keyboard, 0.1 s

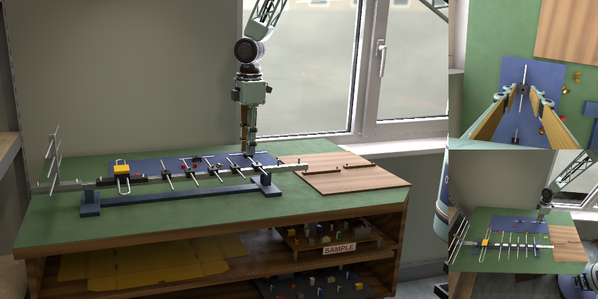R 88 443 1488, 0 100 0, 27 0 -96, 40. Base. Camera 1293, 0 29 96, 100 0 0

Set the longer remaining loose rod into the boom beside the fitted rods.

> f2
